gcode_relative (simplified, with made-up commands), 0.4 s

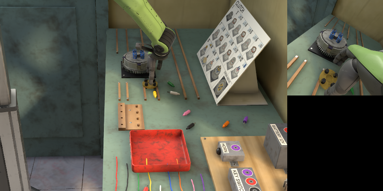R 38 -623 50, 1 10 -99, 96 -27 -2, 74, tips 15 2 125, 24 91 126, 7 91 125, -10 40 66. Base. Camera -1280 -207 814, 82 -24 -53, -27 -96 3

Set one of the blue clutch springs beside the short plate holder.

G91 G1 X1.4 Y0.1 Z-0.3 A0.0 B0.0 C0.0 S74.3
